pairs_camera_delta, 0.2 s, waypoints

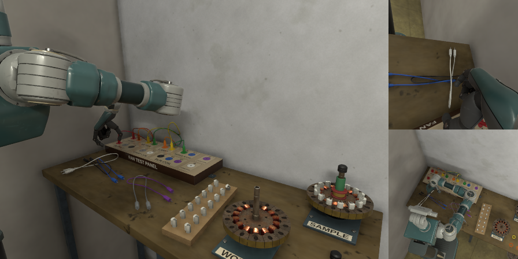R -357 54 1041, 28 88 38, -95 32 -3, 41, tips 15 9 117, 15 86 118, 6 43 74, -10 40 66, -21 39 60. Base. Camera 439, -3 -96 -28

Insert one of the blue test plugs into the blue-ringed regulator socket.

position x=+8 y=+19 z=-22 rotation rx=-7.7 ry=-5.5 rz=-1.8 grip=+1 thumb thumb_x=+0 thumb_y=+0 thumb_z=+0 middle middle_x=+0 middle_y=+1 middle_z=-1 ring ring_x=+0 ring_y=+0 ring_z=+0 little little_x=+0 little_y=+0 little_z=+0 | base forward=+0 left=+0 turn_left=+0.0
